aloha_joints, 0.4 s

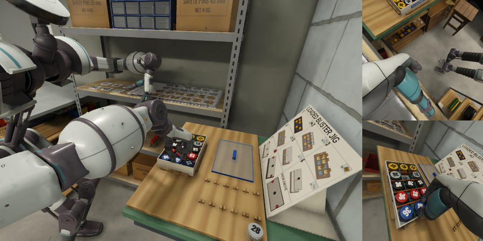R joints 102 61 -81 124 57 -60 44, 658 -164 909, -2 4 -100, 91 42 0, 7, tips 21 38 154, 23 78 155, 9 53 91. L joints 57 77 -22 130 105 -104 20, 383 348 984, -73 14 -67, -51 53 67, 119, tips 21 14 152, 30 -130 154, 6 -130 154. Torso joints 409. Base. Camera 645 -735 1352, 3 90 -44, 100 -2 4
[0.989, 1.347, -0.388, 2.265, 1.839, -1.810, 0.341, 1.00, 0.021, 0.014, 0.152, 0.030, -0.130, 0.154, 0.006, -0.130, 0.154, 1.781, 1.070, -1.405, 2.167, 0.992, -1.047, 0.776, 0.06, 0.021, 0.038, 0.154, 0.023, 0.078, 0.155, 0.009, 0.053, 0.091, 0.409, 0.000, 0.000, 0.000]

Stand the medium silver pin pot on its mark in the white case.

[0.989, 1.347, -0.388, 2.265, 1.839, -1.810, 0.341, 1.00, 0.021, 0.014, 0.152, 0.030, -0.130, 0.154, 0.006, -0.130, 0.154, 1.785, 1.071, -1.402, 2.168, 0.998, -1.050, 0.774, 0.07, 0.021, 0.038, 0.154, 0.023, 0.078, 0.155, 0.009, 0.054, 0.092, 0.409, 0.000, 0.000, 0.000]
